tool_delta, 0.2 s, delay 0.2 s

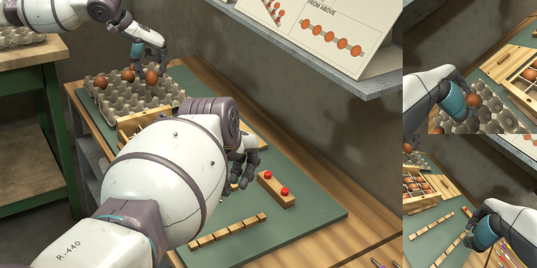R 77 627 702, 0 100 0, 62 0 78, 19, tips 21 38 153, 30 78 155, 6 77 155. L -140 656 1234, 0 100 0, -95 0 -32, 20, tips 22 -30 153, 22 -86 155, 9 -55 79. Base. Camera 801, 1 58 81, 100 -2 0

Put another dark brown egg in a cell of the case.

R500500500500500500501i500500500 L603507500500500504485t501490498i501511498m500500500 B500500500
